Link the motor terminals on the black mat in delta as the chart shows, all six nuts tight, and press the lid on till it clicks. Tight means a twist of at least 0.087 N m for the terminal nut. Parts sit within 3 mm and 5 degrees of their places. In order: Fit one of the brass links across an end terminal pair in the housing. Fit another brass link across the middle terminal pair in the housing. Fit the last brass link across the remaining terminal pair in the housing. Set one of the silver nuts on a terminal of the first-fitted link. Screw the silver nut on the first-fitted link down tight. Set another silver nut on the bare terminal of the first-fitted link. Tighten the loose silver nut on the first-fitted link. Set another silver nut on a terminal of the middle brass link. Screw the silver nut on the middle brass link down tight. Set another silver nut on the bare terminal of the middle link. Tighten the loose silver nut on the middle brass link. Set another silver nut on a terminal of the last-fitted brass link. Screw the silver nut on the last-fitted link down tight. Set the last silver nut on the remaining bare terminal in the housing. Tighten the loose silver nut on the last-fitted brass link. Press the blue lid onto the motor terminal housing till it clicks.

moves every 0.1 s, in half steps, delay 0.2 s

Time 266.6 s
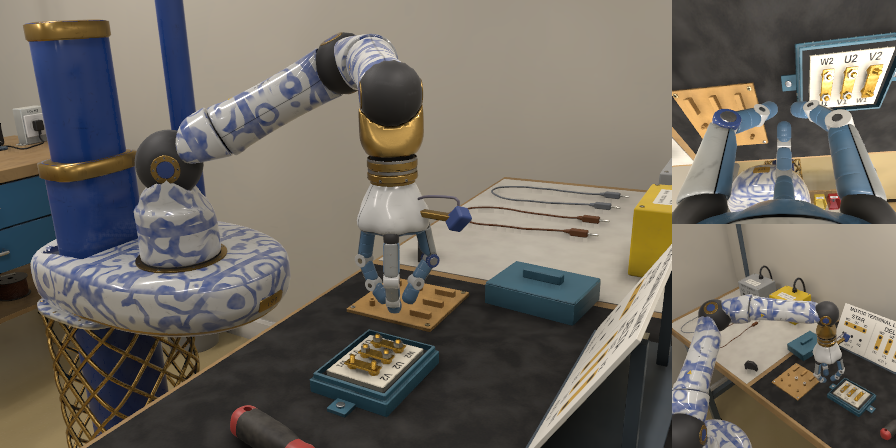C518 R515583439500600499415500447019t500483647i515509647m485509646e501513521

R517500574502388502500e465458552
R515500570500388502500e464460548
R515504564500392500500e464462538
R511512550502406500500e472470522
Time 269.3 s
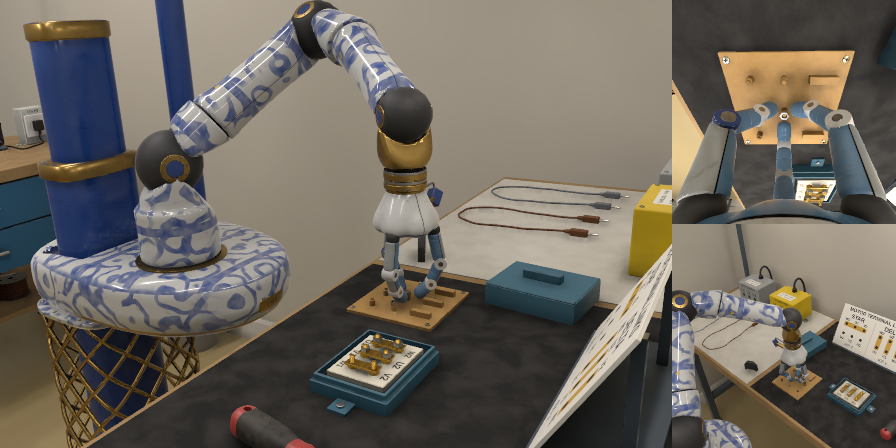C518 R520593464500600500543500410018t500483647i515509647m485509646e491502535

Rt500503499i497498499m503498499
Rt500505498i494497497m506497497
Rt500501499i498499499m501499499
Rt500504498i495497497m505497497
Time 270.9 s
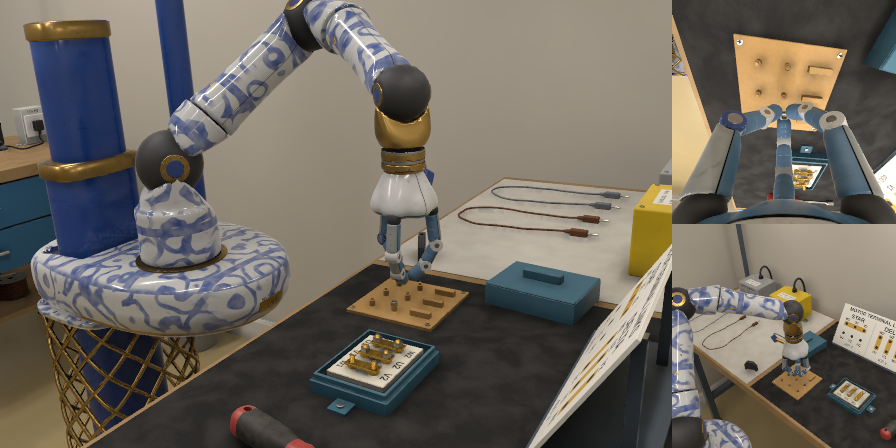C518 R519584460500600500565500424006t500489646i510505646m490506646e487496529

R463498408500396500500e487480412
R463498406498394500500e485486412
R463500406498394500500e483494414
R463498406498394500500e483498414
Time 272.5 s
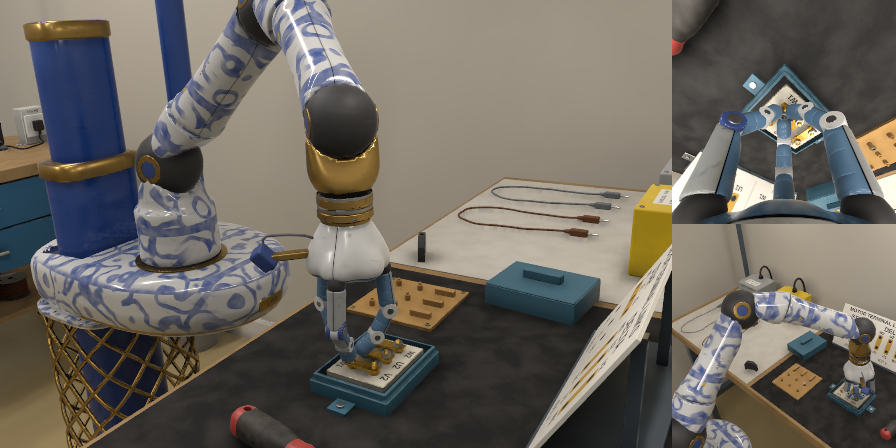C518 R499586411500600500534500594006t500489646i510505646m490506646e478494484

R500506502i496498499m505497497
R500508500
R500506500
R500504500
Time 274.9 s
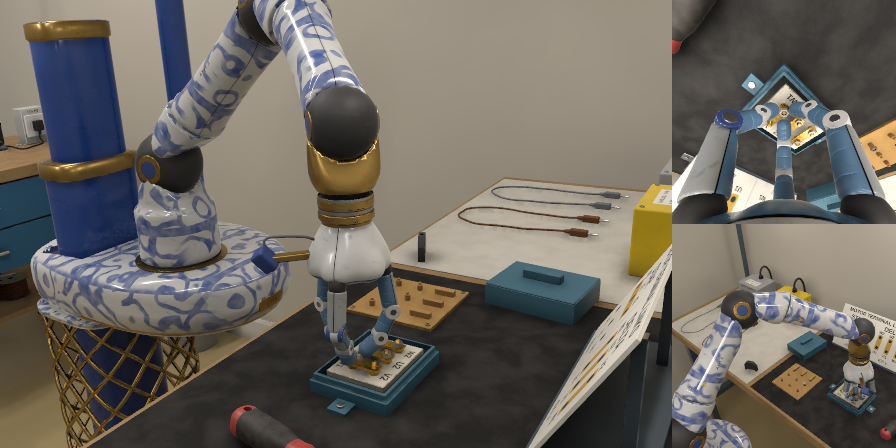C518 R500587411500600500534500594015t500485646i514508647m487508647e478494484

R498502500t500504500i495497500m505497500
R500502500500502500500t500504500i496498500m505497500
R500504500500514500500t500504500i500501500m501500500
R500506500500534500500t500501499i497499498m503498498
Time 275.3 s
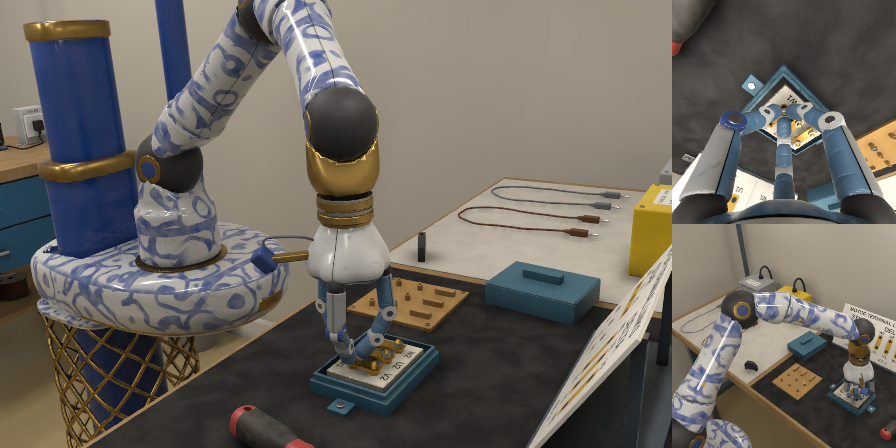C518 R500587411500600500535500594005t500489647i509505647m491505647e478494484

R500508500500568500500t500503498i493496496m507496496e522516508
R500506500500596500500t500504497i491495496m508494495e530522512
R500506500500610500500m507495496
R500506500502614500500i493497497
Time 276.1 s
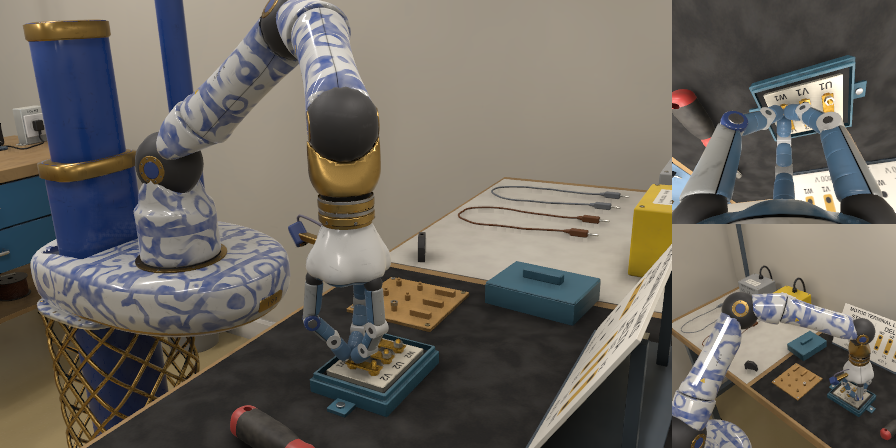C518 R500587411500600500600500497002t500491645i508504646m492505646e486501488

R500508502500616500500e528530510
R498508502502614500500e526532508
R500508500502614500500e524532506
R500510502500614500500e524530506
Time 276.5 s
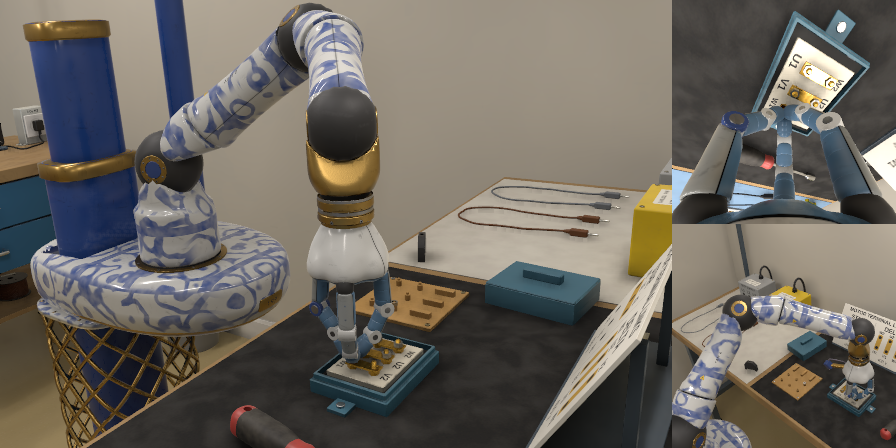C518 R500587411500600500573500432000t500492644i507503646m494505645e490505490

R500510502500614500500t500503499i493497496m506495496e522532506
R500510502500614500500t500502499i494497497m505496497e522532506
R500510502500614500500t500503499i493497497m506495497e520532504
R500510502500614498500i492496496m507495496e518530504
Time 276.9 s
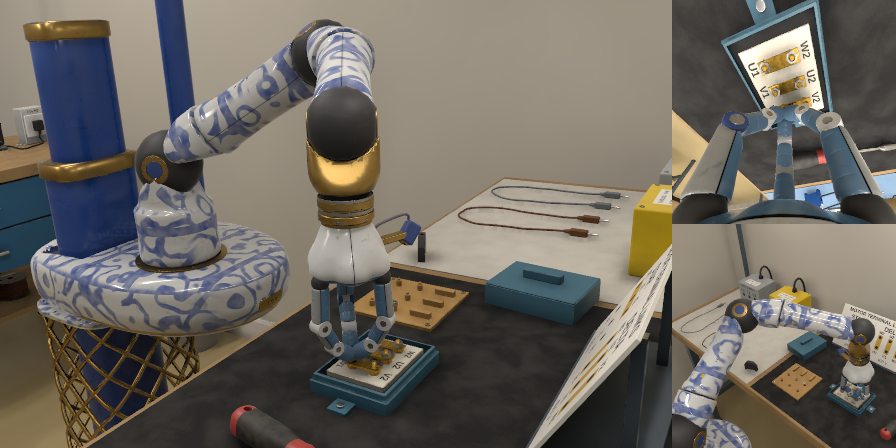C518 R499587411500600500491500400000t500493644i507503645m494504645e496512492

R500510502502616498500t500504498i491496495m509494495e518532502
R500510502502614500500e516532502
R502510502502614500500e516532504
R502510502500614500500t500504498i491495495e514530502
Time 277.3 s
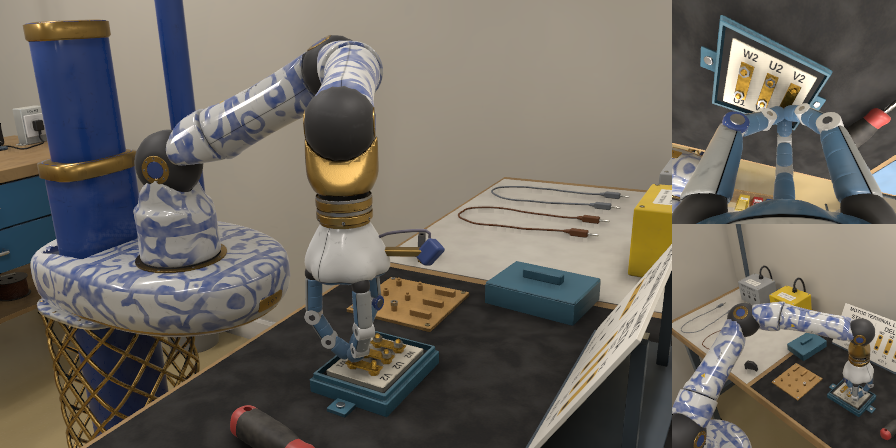C518 R499587411500600500421500438000t500493644i507503645m494503645e499517492

R502510502500614500500e514528502
R502510502500614500500e512528500
R502510500500614500500e512530500
R502510500500614500500e510526498
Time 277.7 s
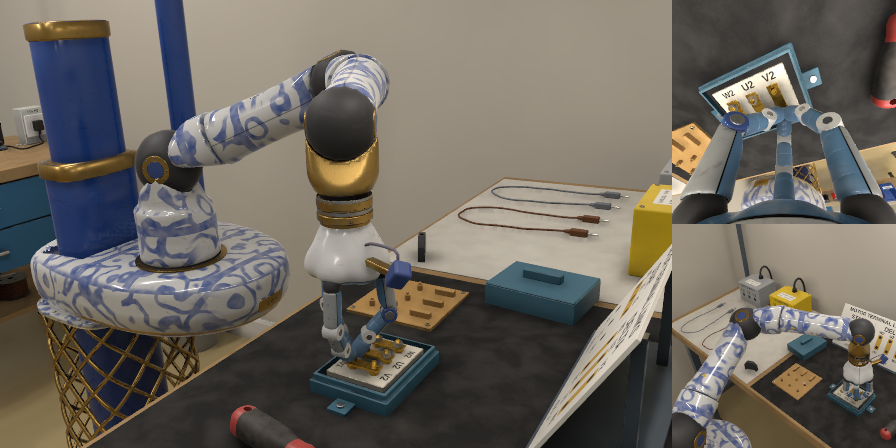C518 R499587411500600500401500515000t500493644i507503645m495503645e501523493

R502510500500614500500e508524498
R502510500500606498500e508524498
R502510500500570500500
R502510500502528500500
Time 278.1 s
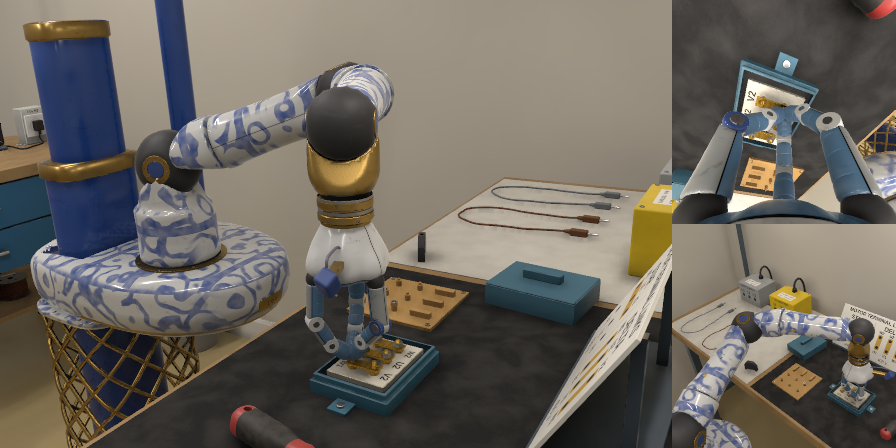C518 R499587411500600499441500581000t500493644i507503645m495503645e503527493

hold
hold
R502506500
R502504500500498500500t500501500i495498497m504497497
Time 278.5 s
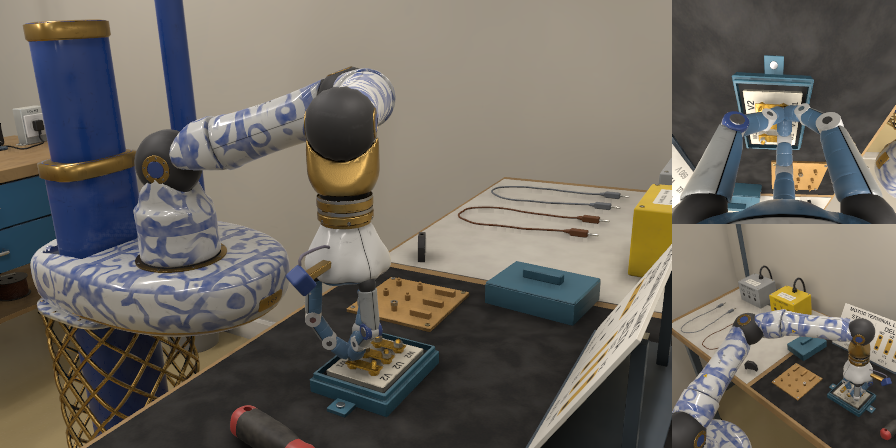C518 R499587411500600500452500588000t500493644i507503645m495504645e503528492

R500502500500488500500t500496501i502502500m497501500
R500500500500472500500t500492502i506504501m492504501
R500500498500438500500t500492503i507504502
R500500500500408500500t500493502e496488500
R500500500500392500500t500498501
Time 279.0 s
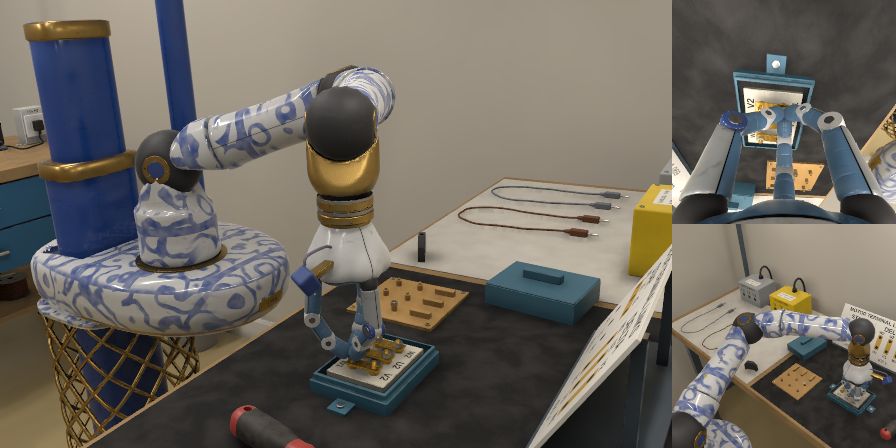C518 R499587411500600500439500580007t500488645i510505645m490506645e503526492

R502500500500388500500i501501500m499500501
R500498500500386500500e490476500
R500498500500388500500
R500500500500386500500e490478500
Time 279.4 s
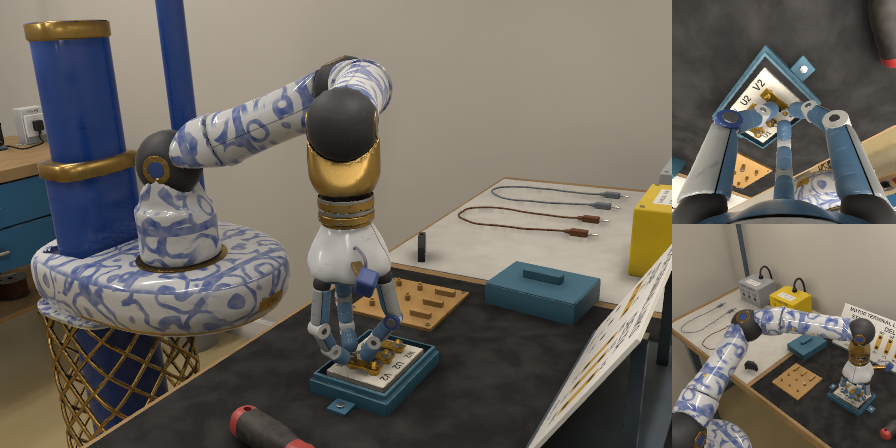C518 R500587411500600500401500515015t500484647i513508647m487508647e501521492

R500500500500388500500
R500500500500388500500e488476500
R498498500500388500500
R498500500500386500500e486476498
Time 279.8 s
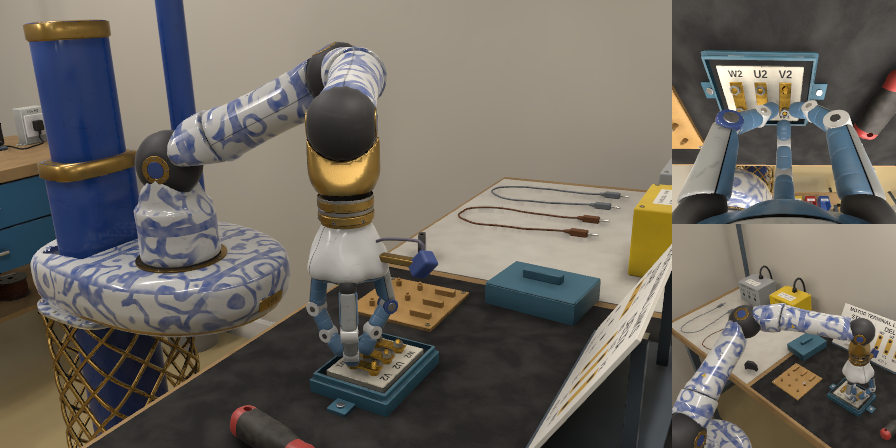C518 R500587411500600500421500438015t500484647i514508646m487508647e499516492

R500500500500386500500
R500500498500388500500e484476496
R500498500500388500500
R500500500500386500500
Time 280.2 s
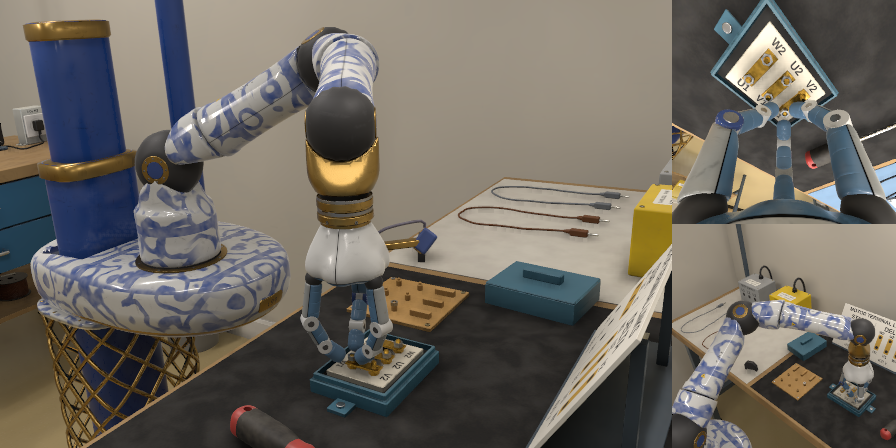C518 R500587411500600500491500400015t500484647i514508646m487508647e495511491

R500500500500386500500e480476494
R498498498500388502500
R500498500500388502500
R500498500500388500500e478474492
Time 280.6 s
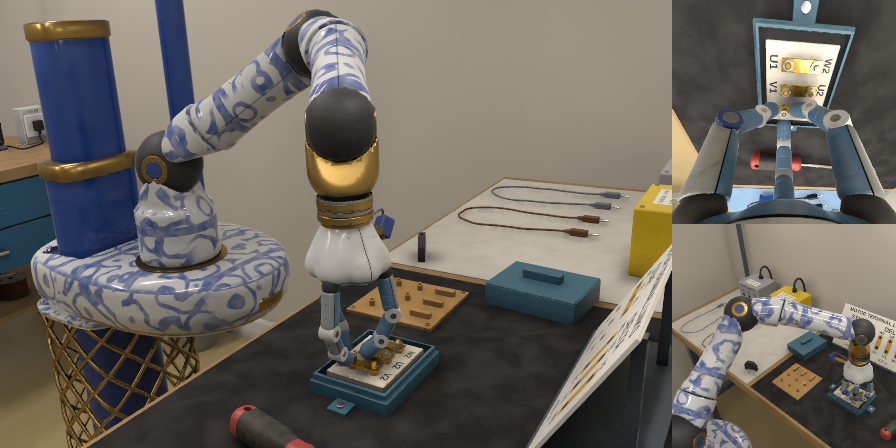C518 R499587411500600500567500425015t500484647i514508646m487508647e491505490

R500500500500386500500
R500500500500386500500e478478492
R500500500500388500500
R500500500500386500500
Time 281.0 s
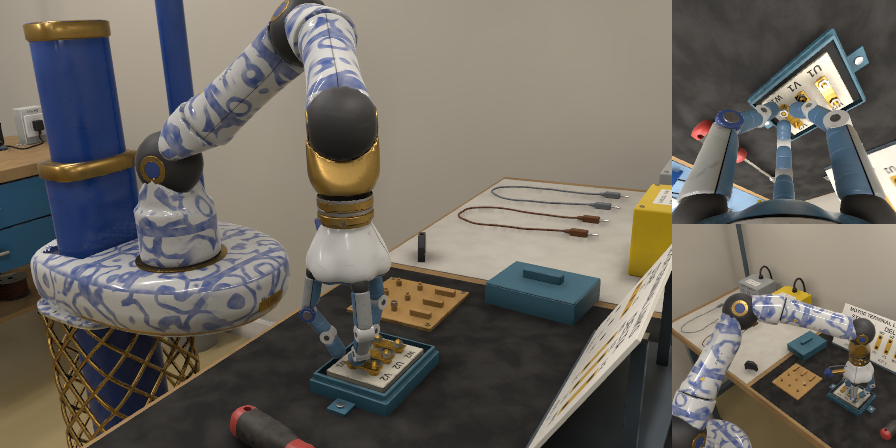C518 R500587411500600500600500497015t500484647i514508646m487508647e486500488

R500500500500386500500e474480490
R498500500500388500500
R500500500500396500500
R500498500500434500500
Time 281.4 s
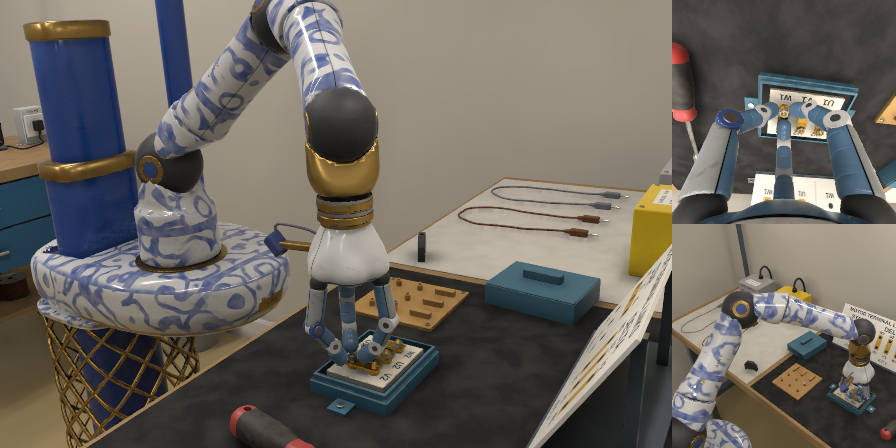C518 R500587411500600500570500571015t500484647i514508646m487508647e480496485

R500498500498474500500
hold
R500500500
R500500500500502500500t500504500i498499500m503498500
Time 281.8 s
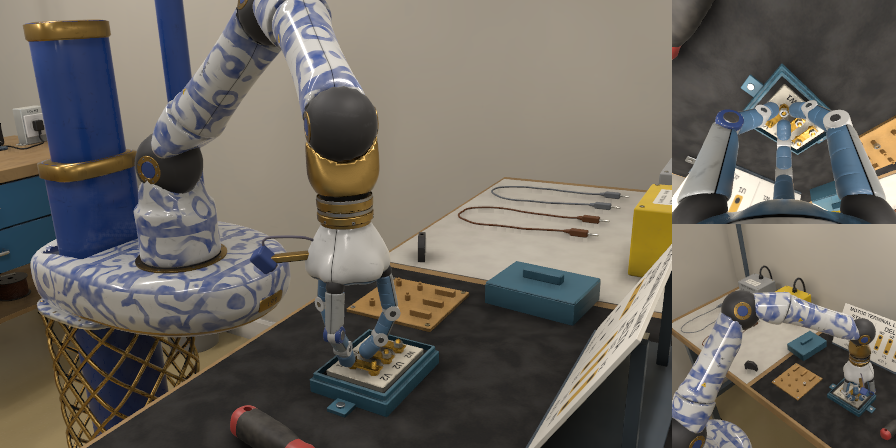C518 R500587411500600500537500593015t500484647i514508646m487508647e478494484

R500500500500508500500t500506500i496498500m505497500
R500500500500514500500t500506500m505497500e510508502
R500502500502512500500t500506500i496497500m505497500
R500504500500508500500t500501499i496497500m501499499
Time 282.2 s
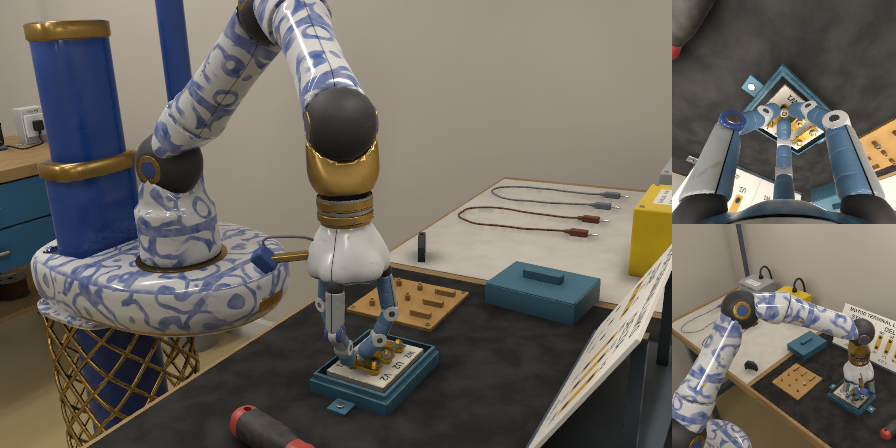C518 R500587411500600500540500592008t500489647i511507647m490506647e479495485

R498506500500518500500t500503499i499500500m502499499
R500508500500534500500t500506497i495498497m507496496
R500508500500566500500t500508496i493496495m510495495
R500506500500594500500m509494495e526518510
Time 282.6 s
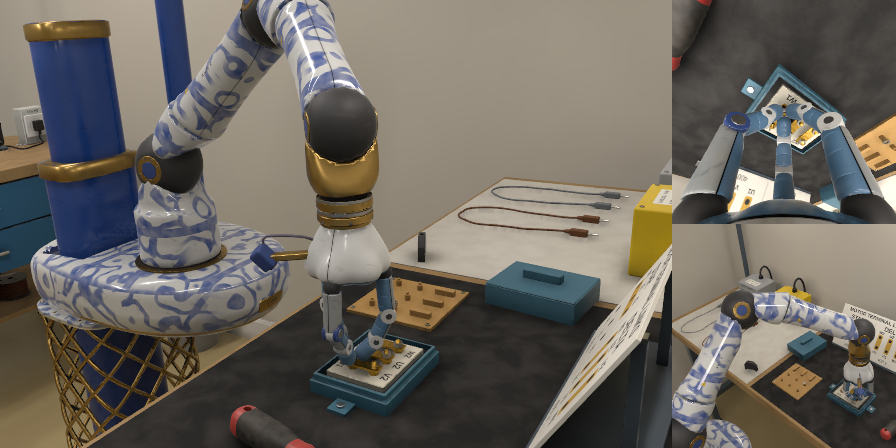C518 R500587411500600500550500586005t500490647i510505647m491505647e480496485

R500506502502608500500
R500508502502612500500t500506498e530526512
R500510502500612500500e530528512
R500510502500614500500t500504498i494497497m507495496e530528510
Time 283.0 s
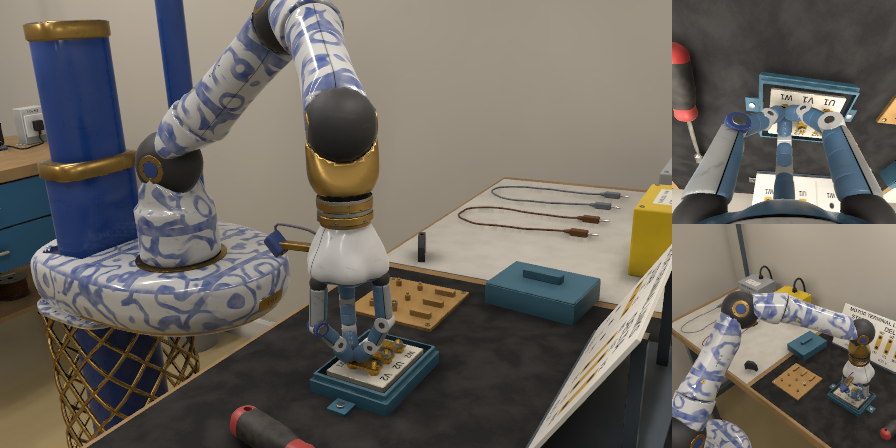C518 R500587411500600500593500538000t500495645i507504645m494504645e485499487

R500510502502614500500i493496497m508495496e528528508
R500512500502612500500t500505497i492495496m509494495e526530506
R500510502500612500500t500506497i491495495m510493494e526530508
R500512502500612500500e524530508
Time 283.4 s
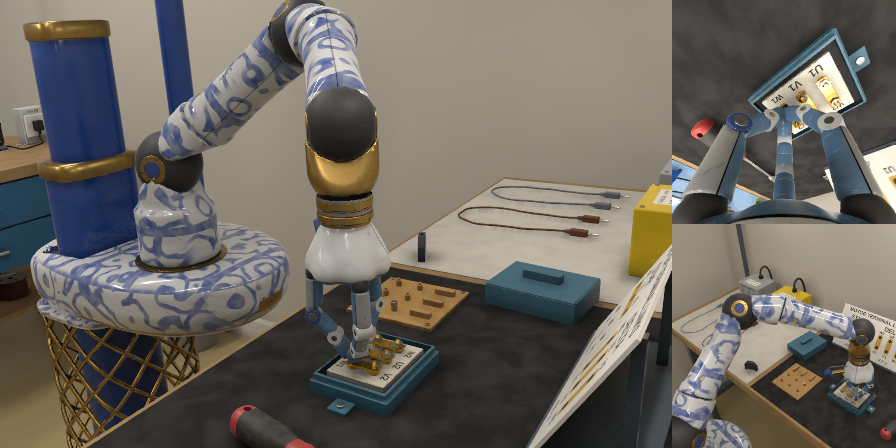C518 R499587411500600500591500459000t500495645i507504645m494505646e490504489

R500512500500612500500e524530506
R502512500502612498500e522532504
R502512500500612498500e522532504
R502512500500612500500e520532506
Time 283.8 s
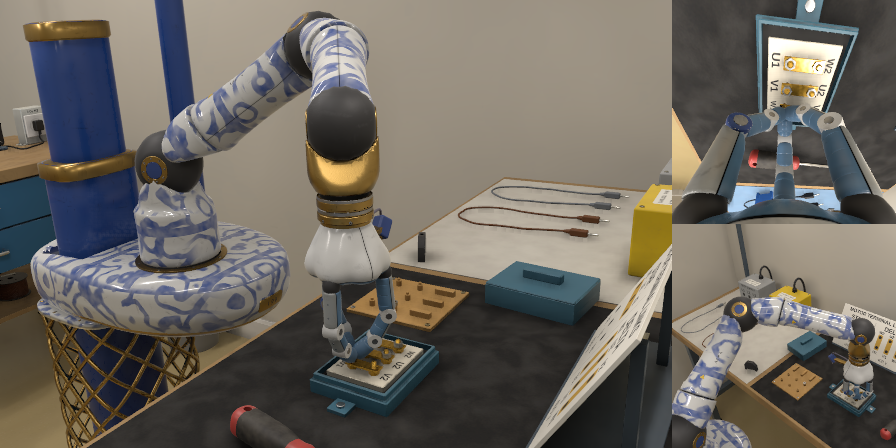C518 R499587411500600500535500406000t500495645i507504645m494505646e494510491

R502512502500612500500e520532504
R502512500502612500500e518532502
R502512500502612500500e516530500
R500512500500612500500e516530502
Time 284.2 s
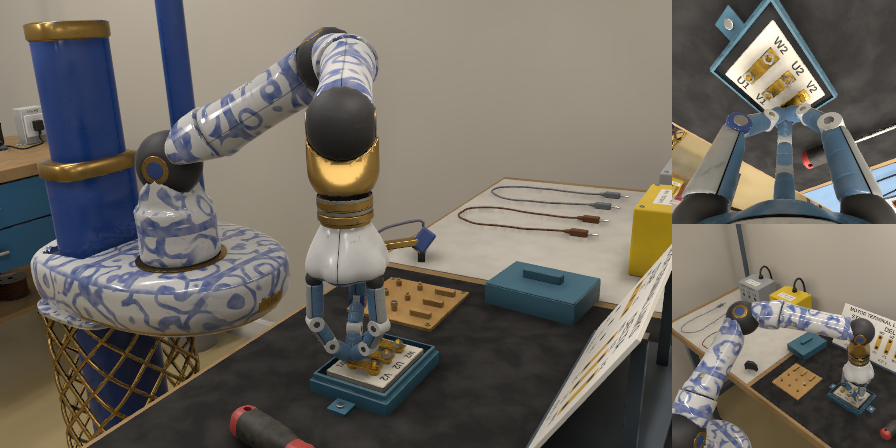C518 R499587411500600500457500410000t500495645i507505645m494505646e498515492

R500512500500614500500e516530504
R500512500500612500500e514530502
R502512500500612500500e514532502
R502512500500612500500e512530502
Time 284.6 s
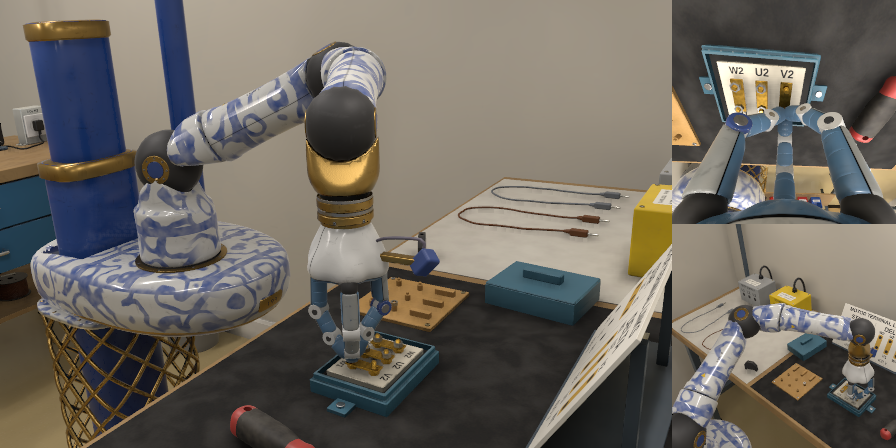C518 R499587411500600500405500468000t500495645i507504645m494505646e500520492

R500512500500612500500e510526500
R500512500500614500500e510526500
R500512500500612500500e510526498
R500512500502604500500e508524498
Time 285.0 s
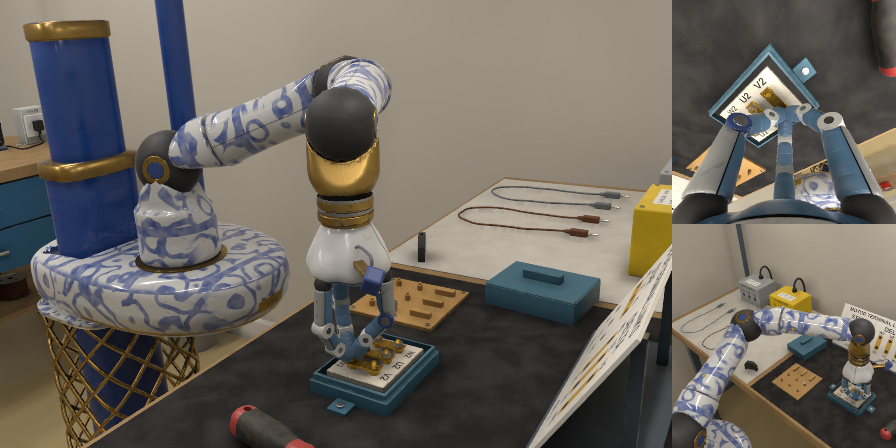C518 R499587411500600500411500545000t500495645i507504645m494505646e502525493

R500512500502568500500
hold
R500512500500506500500
hold
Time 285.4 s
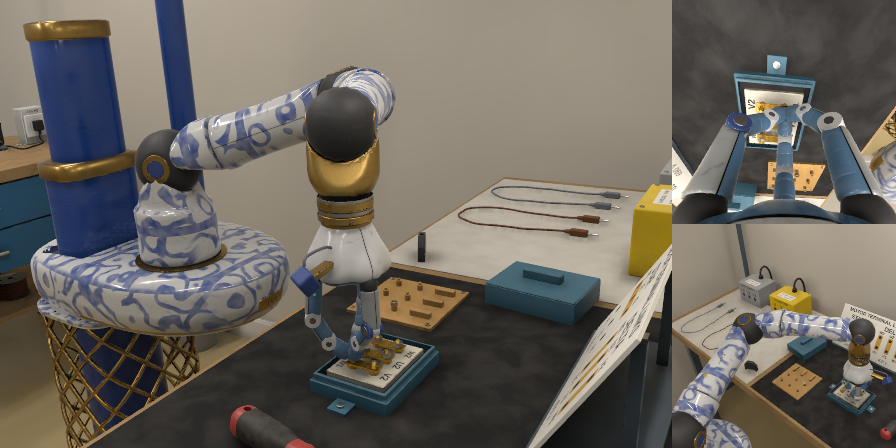C518 R500587411500600500452500588000t500495645i507504645m494505646e503527492

Ri492495495m509493494
R500508500t500502498i495497497m505496496
R500506500502498502500t500495500i501501500m498500499
R500504500500488502500t500491502i506503502m493503501
R500502500500472500500t500491502i506504502m493504501
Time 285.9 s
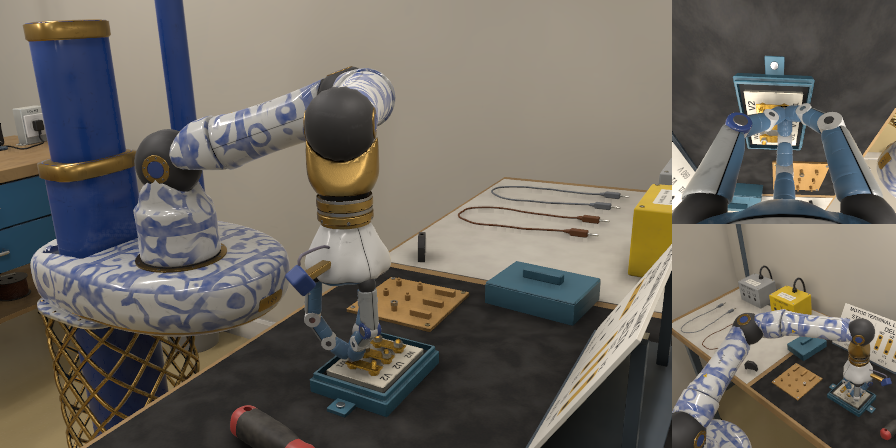C518 R500587411500600500452500588000t500494645i507504645m494505645e503527492

R500500500500440500500t500492502i506504502m493503502e496490500
R498498500500408500500t500496501i503502501m497501501
R500500500500392500500t500499500i501500500e494482500
R500500500500388500500t500501500
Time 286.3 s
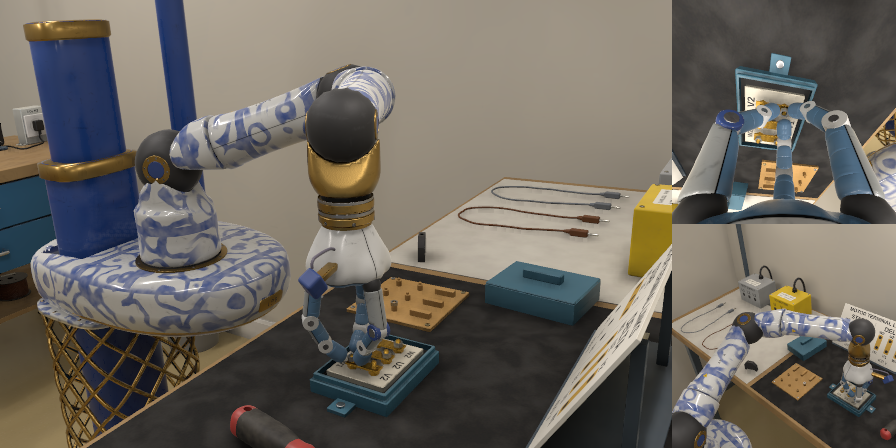C518 R500587411500600500428500569015t500484647i513508647m487508646e502525493

R500500500500388500500e492480500
R500498500500388500500
R500500500500388500500e490478498
R500500500500390500500
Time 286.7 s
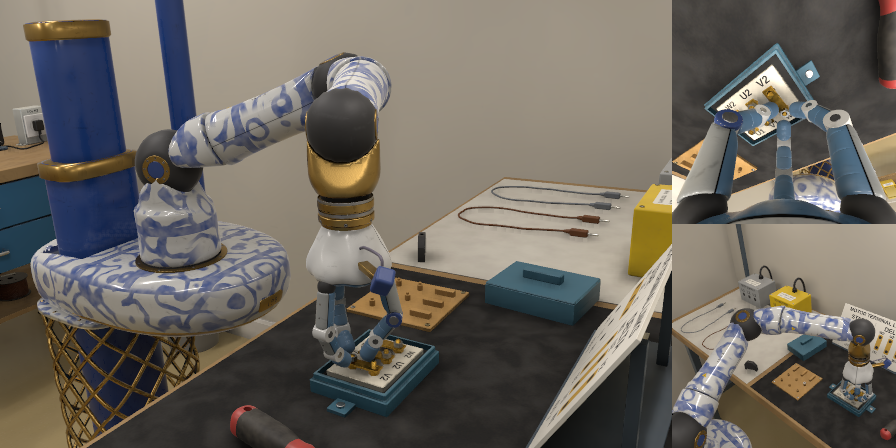C518 R500587411500600500400500496015t500484647i514508647m486508647e501521493

R498500500500390500500e488478498
R500498498500388500500
R500500500500388500500
R500498500500390500500e486474498
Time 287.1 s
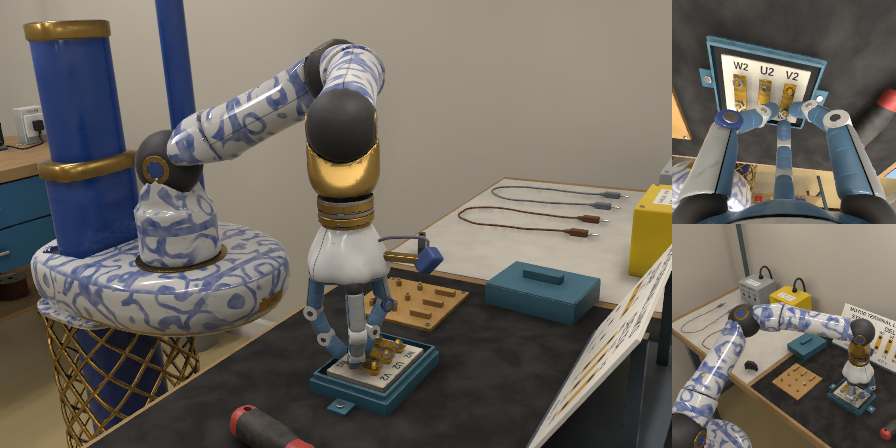C518 R499587411500600500434500425015t500485647i514508647m486508647e498516492

R498500500500388500500
R500500498500388502500e484478496
R500500500500388500500
R500498500500390500500e482476496
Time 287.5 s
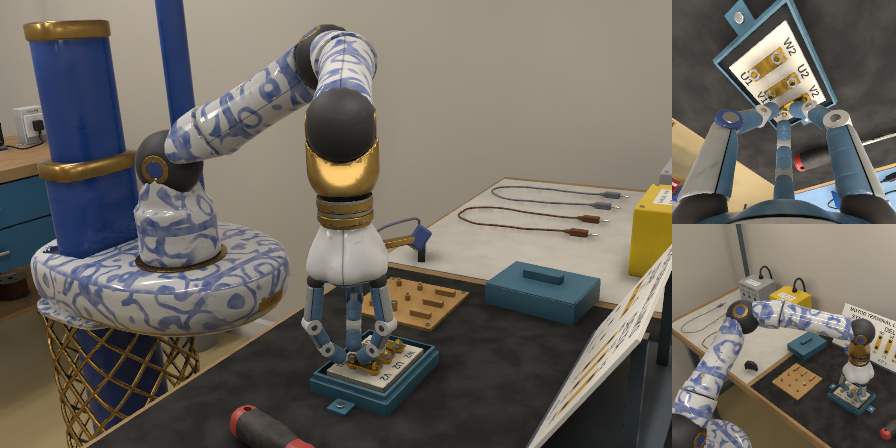C518 R499587411500600500508500400015t500485647i514508647m486508647e494510491

R500498500500390500500
R500500500500388500500
R500500500500388500500e478476492
R498500500500388500500
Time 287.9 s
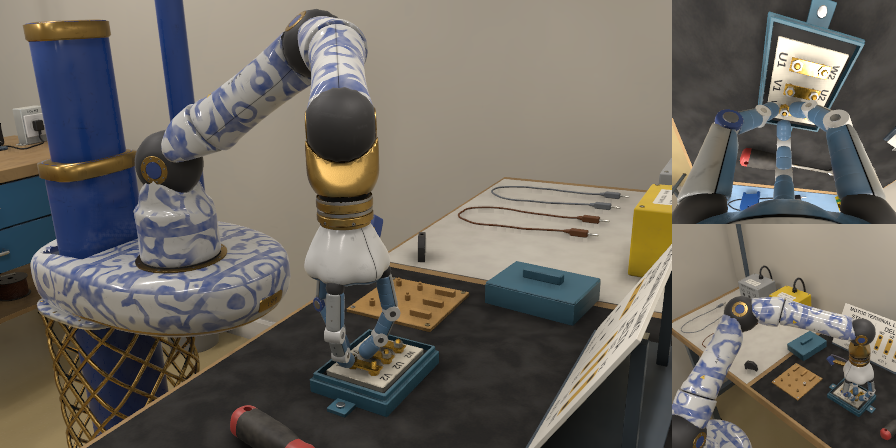C518 R500587411500600500577500436015t500485647i514508647m486508647e490504489

R500500500500388502500
R500498500500390500500e476478490
R502498500500388500500
R500500500500388500500
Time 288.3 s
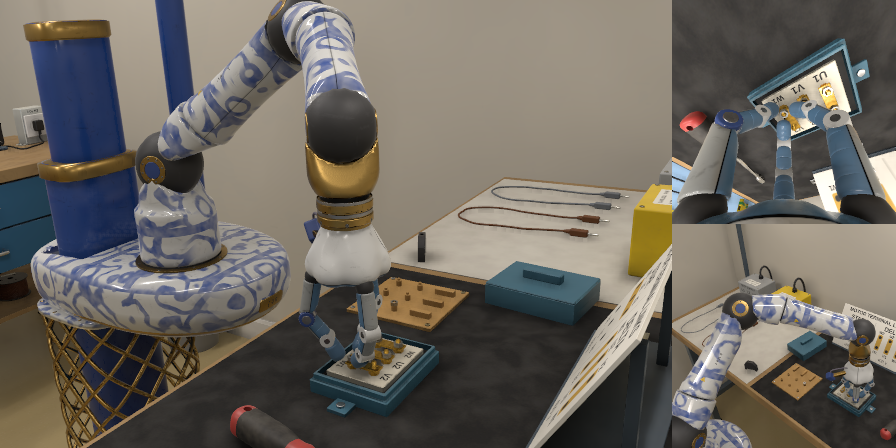C518 R499587411500600500599500511015t500485647i514508647m486508647e485500487

R500500498498390500500e476482490
R500500500498396500500
R500500502500432500500
R500498500500474500500
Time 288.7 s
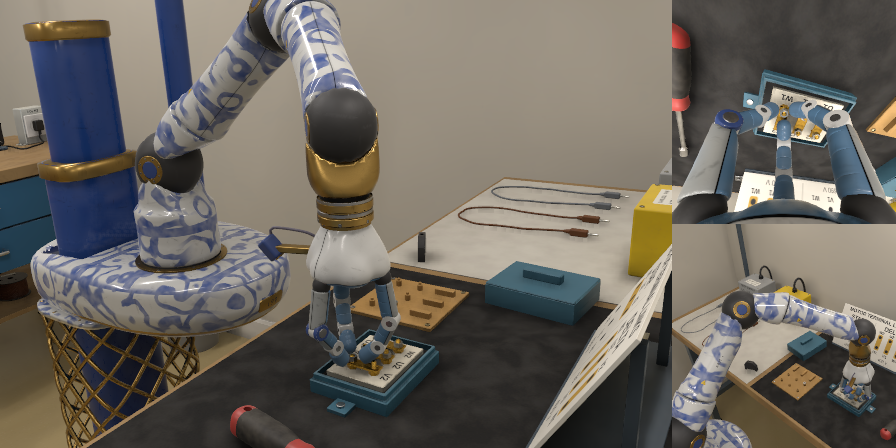C518 R499587411500600500568500573015t500485647i514508647m486508647e481496485

hold
R500500500
R498500500500496500500t500503500i497499500m503498500
R500500500500478500500t500505500i495498500m505497500
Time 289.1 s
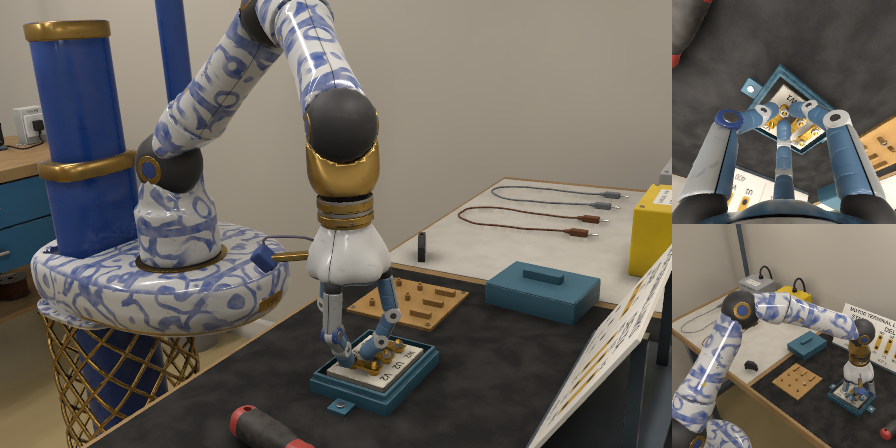C518 R500587411500600500544500590015t500485647i514508647m486508647e479495484

R500500500500462500500t500505500m505497500
R500500500500470500500t500505500i495497500m505497500
R500502500t500505500i499499500m501500500
R500506500500512500500t500503498i496497497m505497497e512508502
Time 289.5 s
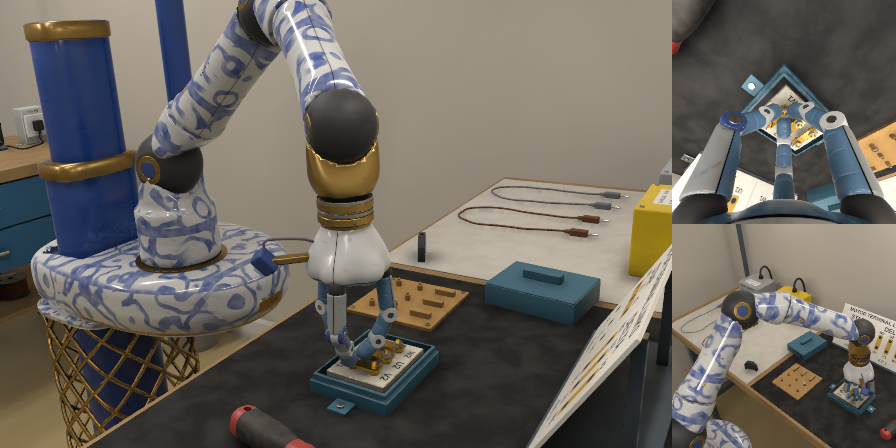C518 R500587411500600500530500595007t500489647i510506647m490506647e478494484

R500508500500536500500t500505496i492495495m509495494
R500508502500570500500
R500506500502598500500i493496496m507496496
R500506500502614500500e530524512
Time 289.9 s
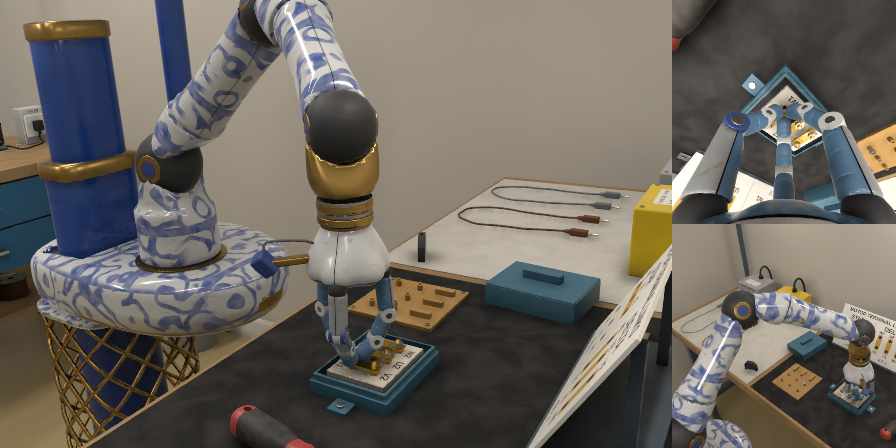C518 R500588411500600500541500591004t500490646i510505646m492505646e480495485

R500506500500616500500
R500506502500618500500
R500506500500618500500e530528512
R500506500500618500500
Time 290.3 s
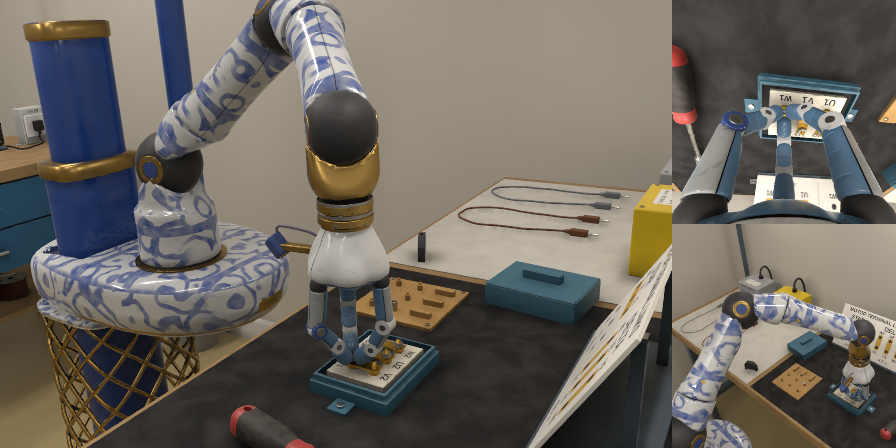C518 R500588411500600500589500545004t500490646i509505646m492505646e484498487

R500506502500618500500i493498497e530530510
R500506500500618498500
R502506500500616498500e528530508
R502506500500616500500
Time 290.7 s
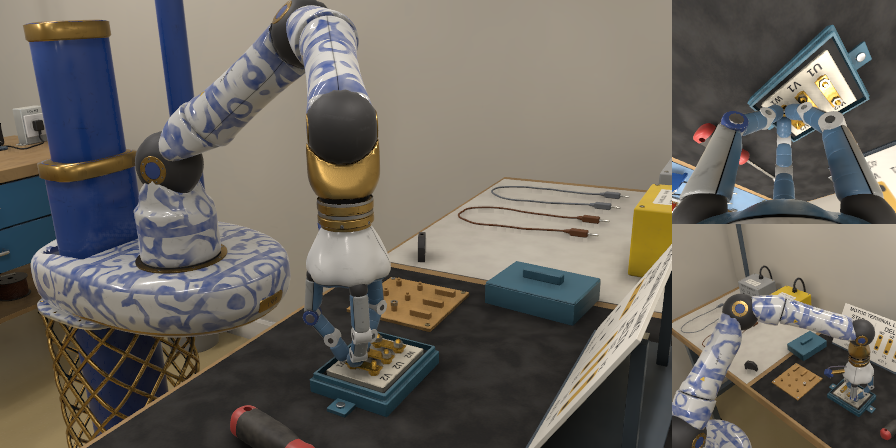C518 R499588411500600500589500454004t500490646i509505646m492505646e490505490

R502506500502618500500
R502506500500618498500e522532506
R502506500500618498500
R502506500500618500500e522536506
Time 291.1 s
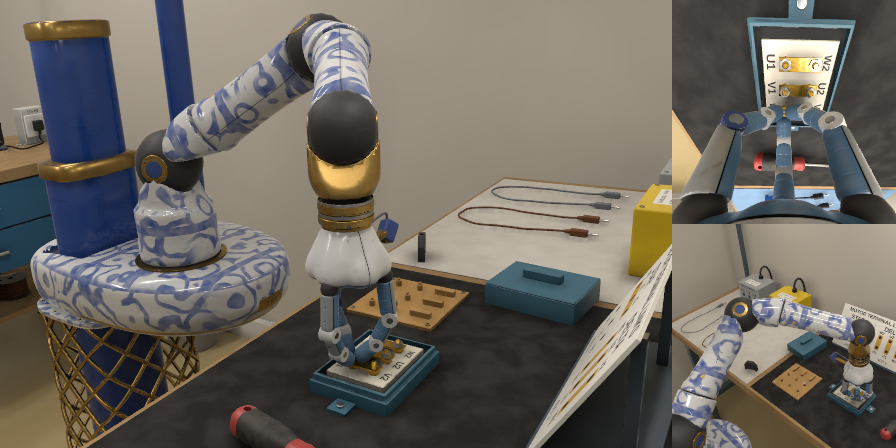C518 R499588411500600500526500403004t500490646i509505646m491505646e495510491

R500506500500618500500
R502506500500616500500
R500506500500618500500e516530502
R500506500500618500500
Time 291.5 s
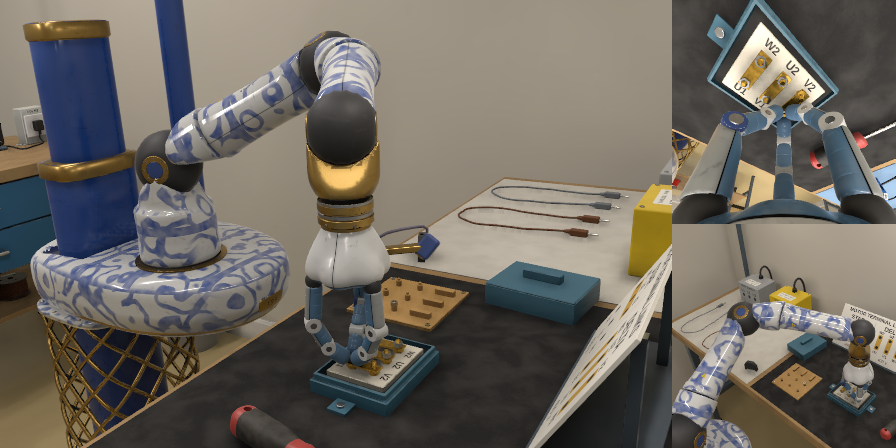C518 R499588411500600500446500416004t500490646i509505646m491505646e498516492

R502506500500618500500e516534502
R500506500500616498500
R500506500500618500500
R500506500500618500500e512530502
